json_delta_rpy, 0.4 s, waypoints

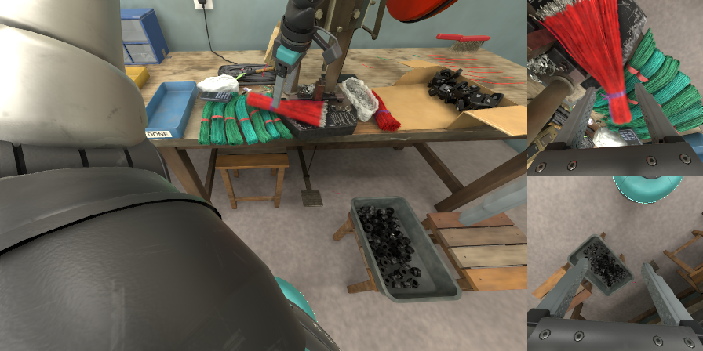R 318 -129 130, 0 0 -100, 0 100 0, 80. L 443 328 93, 14 25 -96, -96 -18 -19, 58. Camera 65 50 343, 44 41 -80, 68 -74 0

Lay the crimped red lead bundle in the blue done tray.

{"right": {"position": {"x": -0.2, "y": 0.0, "z": 0.3}}, "left": {"position": {"x": 11.2, "y": 19.5, "z": -46.2}, "rotation": {"roll": -0.1, "pitch": -0.5, "yaw": 1.3}}}
